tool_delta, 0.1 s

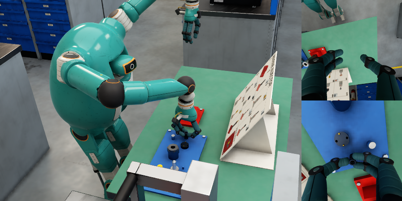R 79 925 1109, 0 100 -2, -80 1 59, 6, tips 0 -13 130, 12 10 131, -12 10 131. L 145 693 1536, 0 100 -1, 57 1 82, 42, tips 0 30 146, 12 -29 147, -12 -30 147. Base. Camera 1849, -4 56 83, 100 7 0

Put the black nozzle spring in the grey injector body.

R500500500500500500497t500502498i500498498m500498498 L500500500t500500500i500500500m500500500 B500500500
